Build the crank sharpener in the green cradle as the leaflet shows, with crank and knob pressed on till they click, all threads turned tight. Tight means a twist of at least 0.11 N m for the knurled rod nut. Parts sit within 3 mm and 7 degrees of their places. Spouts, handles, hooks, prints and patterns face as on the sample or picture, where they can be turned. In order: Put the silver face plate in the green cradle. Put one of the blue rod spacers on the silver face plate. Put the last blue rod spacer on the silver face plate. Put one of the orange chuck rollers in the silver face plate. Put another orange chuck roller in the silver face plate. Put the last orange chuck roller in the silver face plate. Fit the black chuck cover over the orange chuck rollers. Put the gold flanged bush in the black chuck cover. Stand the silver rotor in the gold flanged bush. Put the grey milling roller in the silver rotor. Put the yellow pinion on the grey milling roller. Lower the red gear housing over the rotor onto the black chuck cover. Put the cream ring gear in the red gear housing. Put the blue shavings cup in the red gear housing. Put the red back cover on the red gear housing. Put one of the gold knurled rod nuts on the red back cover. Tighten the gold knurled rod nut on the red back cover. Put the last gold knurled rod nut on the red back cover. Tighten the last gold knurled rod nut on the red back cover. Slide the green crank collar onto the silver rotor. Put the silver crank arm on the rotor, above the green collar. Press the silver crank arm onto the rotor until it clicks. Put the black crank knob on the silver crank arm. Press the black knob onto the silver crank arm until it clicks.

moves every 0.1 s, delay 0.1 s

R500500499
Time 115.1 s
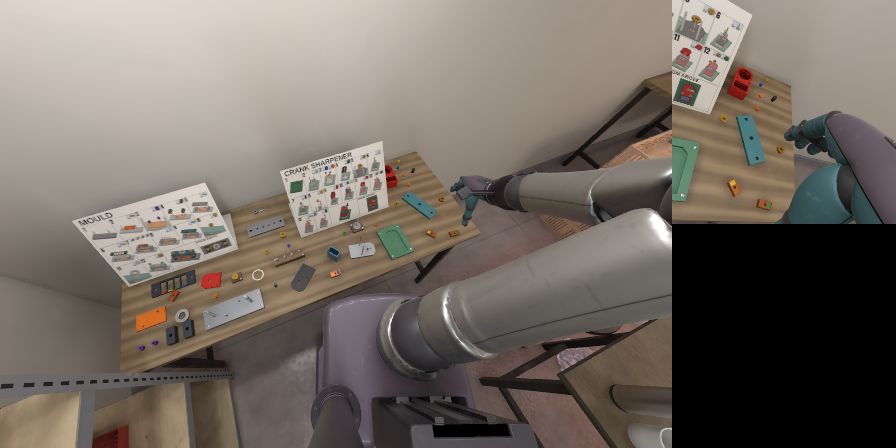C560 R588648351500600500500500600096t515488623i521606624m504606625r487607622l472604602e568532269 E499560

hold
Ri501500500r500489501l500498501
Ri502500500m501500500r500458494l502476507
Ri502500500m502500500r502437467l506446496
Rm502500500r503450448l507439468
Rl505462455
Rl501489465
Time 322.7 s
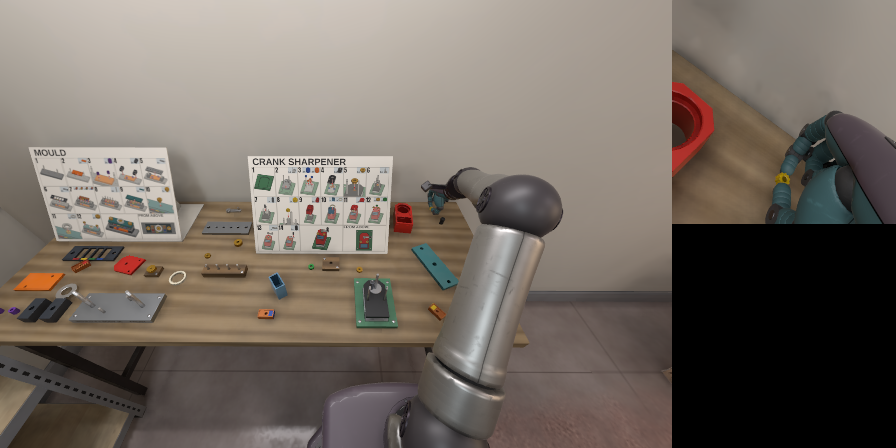C545 R586652419500600500501500600002t518534606i519557608m506544565r490543557l478541552e564560316 E500545

R498497497500501499500 B459525500
B460524500
B469518500
B484509500
hold
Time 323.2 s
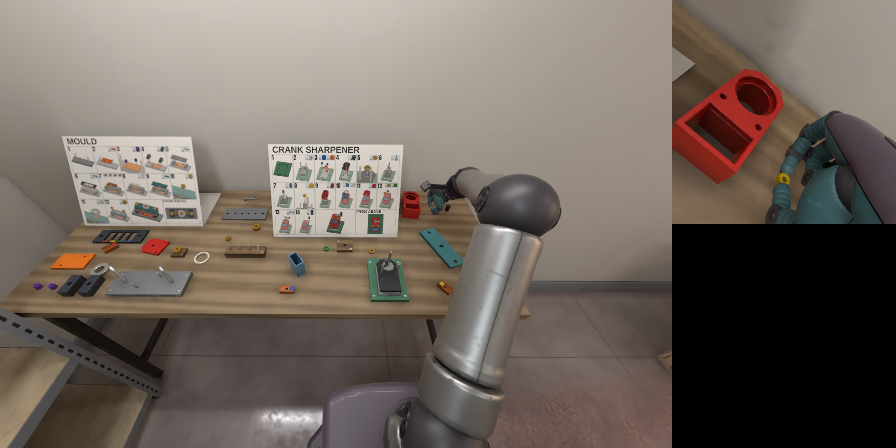C545 R587651419500600500502500600002t518534606i519557608m506544565r490543557l478541552e564560318 E500545

R502501502
hold
hold
Ri500496498
hold
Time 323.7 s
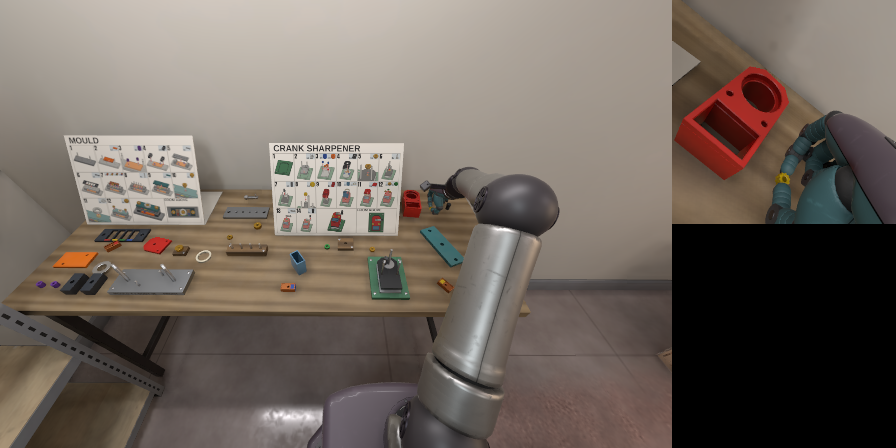C545 R586652419500600500502500600002t518534606i519557608m506544565r490543557l478541552e563560317 E500545

hold
R496489495499498500500
R490479489498495500500
R480471477497492500500
R472470465497490500500
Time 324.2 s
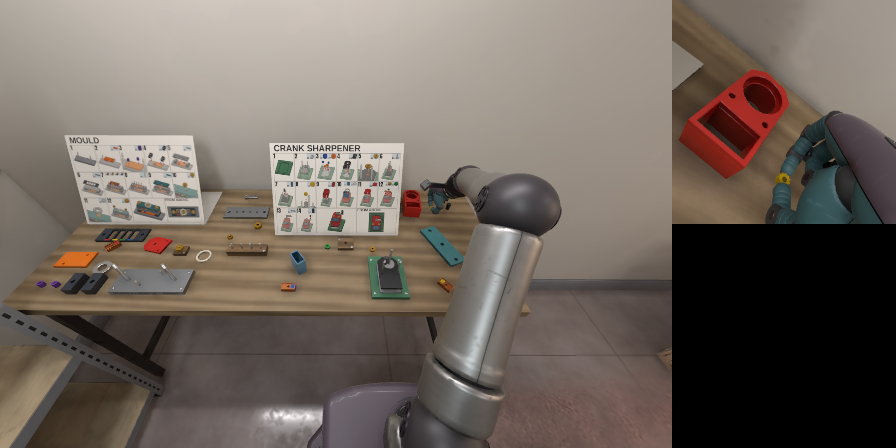C545 R585649418500600499500501600002t518534606i518557608m506544565r490543557l478541552e563559316 E500545

R465473454496489500500
R462477448496489500500
R459480445495489500500
R458483444495489500500
R457484444495489500500
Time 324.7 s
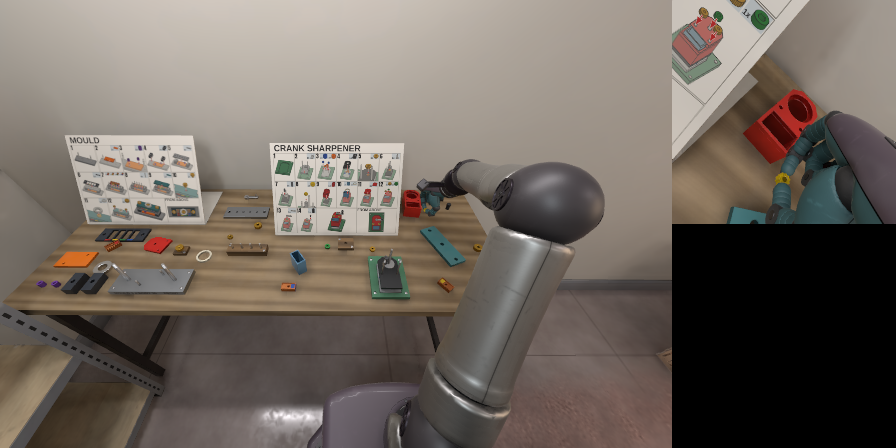C545 R573639402501600494486506599002t518534606i518557608m506544565r490543557l478541552e558546302 E500545

R457485444496489499500
R456485445496489499500
R456484445496489499500
R455484446495489499500
R455483447495488499500
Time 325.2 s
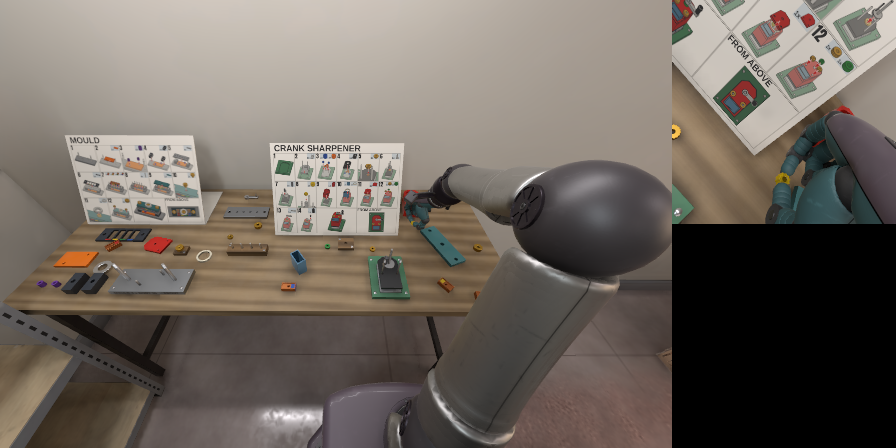C545 R556633381504599490472511595002t518534606i518557608m506544565r490543557l478541552e550536285 E500545

R456484450495488499500
R460484454496489499500
R467487463496490499500
R475490472497491499500
R485494483
